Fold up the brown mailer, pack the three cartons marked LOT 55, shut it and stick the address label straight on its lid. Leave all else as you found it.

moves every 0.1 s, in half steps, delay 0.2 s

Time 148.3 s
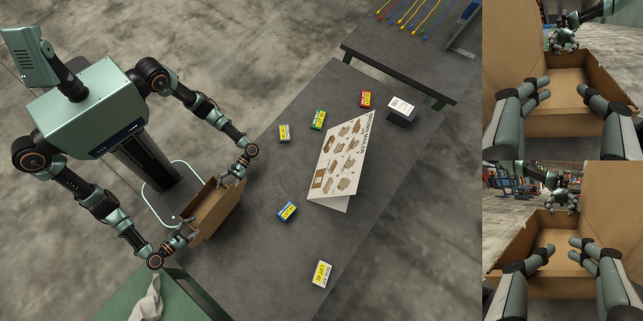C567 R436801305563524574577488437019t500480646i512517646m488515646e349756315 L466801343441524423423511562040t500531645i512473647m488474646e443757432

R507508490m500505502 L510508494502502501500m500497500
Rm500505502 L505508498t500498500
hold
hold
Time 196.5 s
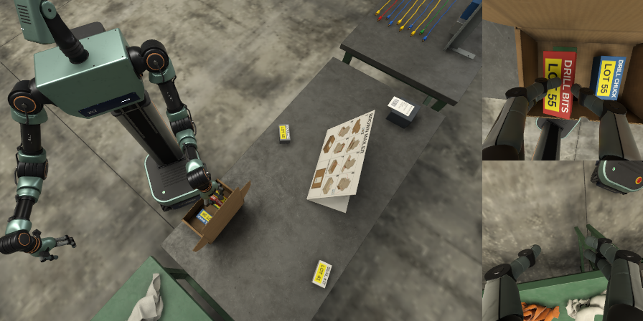C567 R293791274508600497575496566067t500457645i512542647m488541647e270744352 L459797331520598495438509422025t500521645i512490643m488467648e419757407

L498526495512500486500
L499528497509500491500
L498528499
L499524502
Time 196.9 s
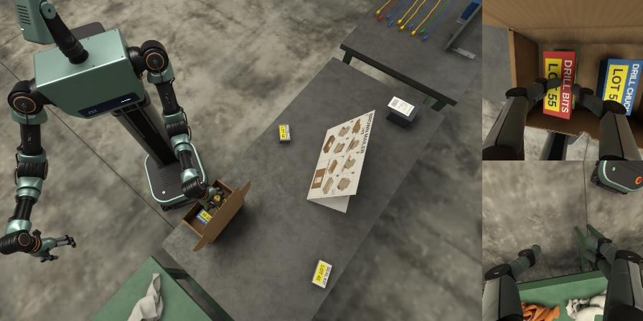C567 R293791274508600497575496566067t500457645i512542647m488541647e270744352 L459804330529596504440521423026t500521645i512490643m488467648e415755403

L501518503
L501508503
hold
hold
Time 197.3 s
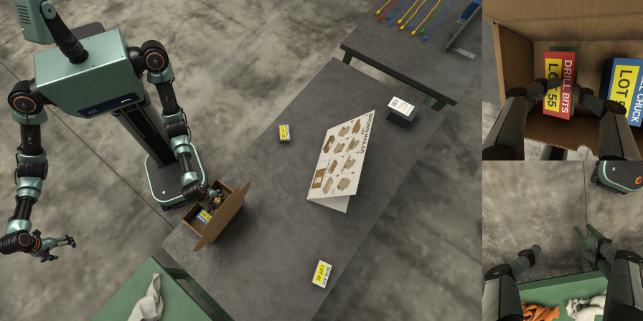C567 R293791274508600497575496566067t500457645i512542647m488541647e270744352 L459808329529595504440522423026t500521645i512490643m488467648e415755403

hold
R523486503503522490500t500504500i500496500m500496500 L501500503t500490497m500522494
R543476504508546479500t500512500i500488500m500488500 Lt500496499m500507499
R553470507511556474500i500488500 L501498503t500501500i500499500m500499500
R554470508513556475500t500505499i500496499m500496499 L501494503t500502500i500498500m500498500
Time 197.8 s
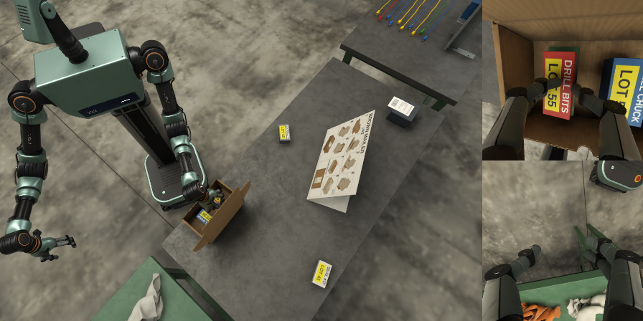C567 R296790274513599497581491558063t500459645i512540647m488540647e271744352 L459808329530595504440522423026t500522645i512490643m488467648e415755402

R552466508517554475500t500502500i500497500m500498500 L501484503t500503500i500496501m500496500
R552464508519554476500t500505499i500496499m500496499 L501474503t500504500i500495501m500495500
R553462511523554476500t500513497i500490498m500490498 L500458504t500513500i500480503m500490499
R552462513525552477500t500502500i500498500m500498500 L500444509t500515500i500476503m500490499
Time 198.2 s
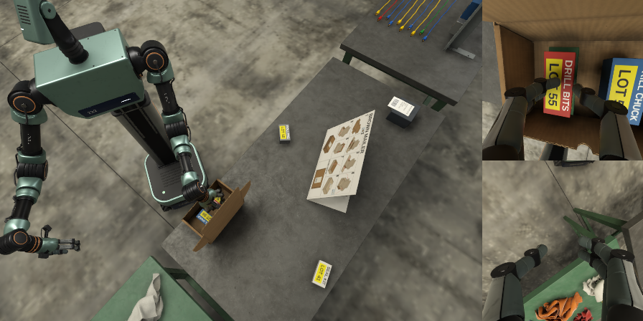C567 R308783275530595500594471518046t500468645i512531646m488531646e271744351 L459806329529596504440522423031t500525645i512488643m488465648e415755402

R552460513527550478500t500496501i500502501 L496430512i500479502m500496499
R553458516531550478500t500494502 L492422512497504501500t500506500i500488501m500502499
R552456517534548477500m500502501 L486426506487522504500
R552454517538548479500 L481438502476542508500
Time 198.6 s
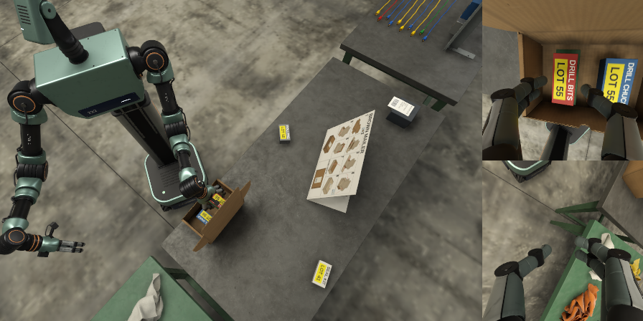C567 R320775277546589503587456476040t500471645i512528646m488528646e272743350 L458793331529596503439521423062t500539645i512464646m488457647e414755402

R551452519540546480500 L479442498468552510500
R553452520540544482500 L478440495466554510500i500499500m500501500
R553450523544542484500 L478440495466556510500
R555450524547540483500 L479442494467556512500
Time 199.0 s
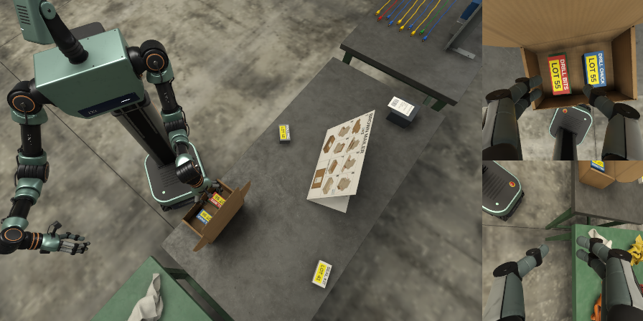C567 R331766281560579508564457437042t500470646i512529647m488529647e274743349 L453780330521595477418504443063t500540645i512461647m488459647e415759411

R561450526548536484500 L479440492467556512500
R562454527547532488500 L479440492467554512500
R556464522534522490500 L479442494467554512500
R545478516521512495500 L479442494467554512500
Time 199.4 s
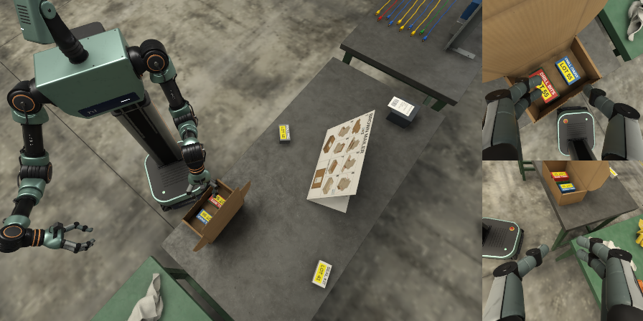C567 R343755286572568515539479410042t500470646i512529647m488529647e279744347 L448767327499587450402489482063t500540645i512461647m488460647e429760420

R527488509510506498500 L479442492464556513500
L480442490464556513500
R499498502 L480442490466556514500
L479440489467556512500
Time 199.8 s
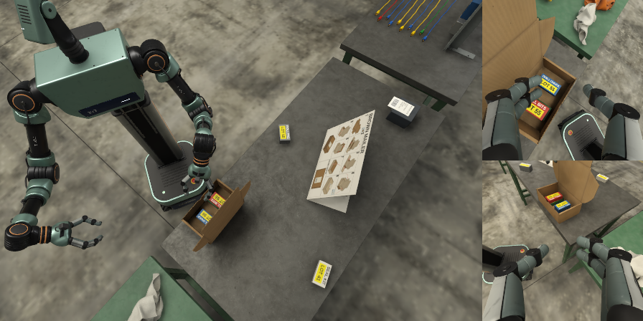C567 R352751288575564518530491405042t500470646i512529647m488529647e284745347 L443755325469571437405482526063t500540645i512461647m488460647e446755427

L480440487465554511500
L478442486465554511500
L478442486465554511500
L475442487467554512500
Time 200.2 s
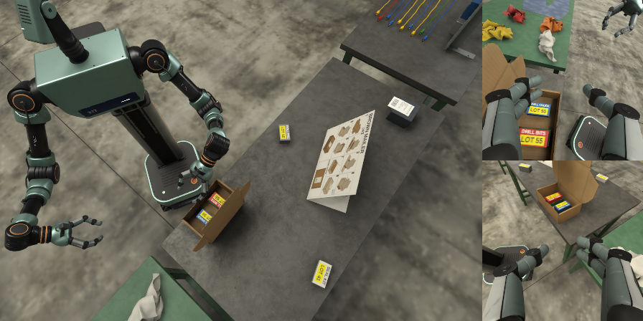C567 R352751288575564517530490405042t500470646i512529647m488529647e284745347 L437742322438552441425486565063t500540645i512461647m488460647e453749422

L477444488468552510500
L480452490473544509500
L487470495484526505500
hold
